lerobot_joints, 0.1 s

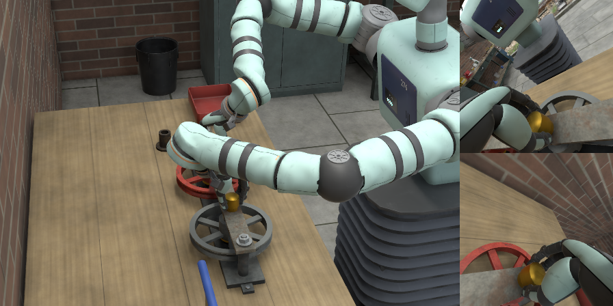R joints 108 42 -97 104 111 -115 173, 514 -109 113, 0 0 -100, 64 -76 0, 22, tips 10 23 104, 23 58 105, 4 57 105. L joints 87 39 -68 63 164 -124 -62, 517 114 113, 0 0 -100, 86 51 0, 25, tips 11 -21 104, 19 -58 106, 3 -59 106. Torso joints 215. Base. Camera 767 1246 970, -18 -83 -53, -98 21 0
{"right_j1.pos": 108.0, "right_j2.pos": 41.5, "right_j3.pos": -97.3, "right_j4.pos": 104.0, "right_j5.pos": 110.6, "right_j6.pos": -114.6, "right_j7.pos": 173.3, "right_grip.pos": 28, "right_thumb_x.pos": 9.8, "right_thumb_y.pos": 22.7, "right_thumb_z.pos": 103.9, "right_index_x.pos": 23.5, "right_index_y.pos": 57.9, "right_index_z.pos": 105.2, "right_middle_x.pos": 3.6, "right_middle_y.pos": 57.1, "right_middle_z.pos": 104.9, "left_j1.pos": 87.3, "left_j2.pos": 39.1, "left_j3.pos": -68.2, "left_j4.pos": 63.1, "left_j5.pos": 164.1, "left_j6.pos": -124.3, "left_j7.pos": -61.6, "left_grip.pos": 30, "left_thumb_x.pos": 11.1, "left_thumb_y.pos": -21.4, "left_thumb_z.pos": 104.2, "left_index_x.pos": 18.7, "left_index_y.pos": -58.4, "left_index_z.pos": 105.6, "left_middle_x.pos": 2.7, "left_middle_y.pos": -58.6, "left_middle_z.pos": 106.0, "t1.pos": 214.9, "forward.pos": 0.0, "left.pos": 0.0, "turn_left.pos": 0.0}

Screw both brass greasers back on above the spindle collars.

{"right_j1.pos": 106.4, "right_j2.pos": 43.4, "right_j3.pos": -95.6, "right_j4.pos": 106.3, "right_j5.pos": 106.3, "right_j6.pos": -113.4, "right_j7.pos": 168.1, "right_grip.pos": 28, "right_thumb_x.pos": 15.0, "right_thumb_y.pos": 21.0, "right_thumb_z.pos": 104.0, "right_index_x.pos": 19.0, "right_index_y.pos": 59.9, "right_index_z.pos": 105.2, "right_middle_x.pos": 3.1, "right_middle_y.pos": 57.6, "right_middle_z.pos": 104.9, "left_j1.pos": 86.2, "left_j2.pos": 40.9, "left_j3.pos": -67.2, "left_j4.pos": 65.5, "left_j5.pos": 161.6, "left_j6.pos": -119.4, "left_j7.pos": -59.2, "left_grip.pos": 29, "left_thumb_x.pos": 11.0, "left_thumb_y.pos": -20.9, "left_thumb_z.pos": 103.7, "left_index_x.pos": 18.2, "left_index_y.pos": -59.0, "left_index_z.pos": 105.6, "left_middle_x.pos": 3.8, "left_middle_y.pos": -59.2, "left_middle_z.pos": 106.0, "t1.pos": 214.9, "forward.pos": 0.0, "left.pos": 0.1, "turn_left.pos": 0.0}
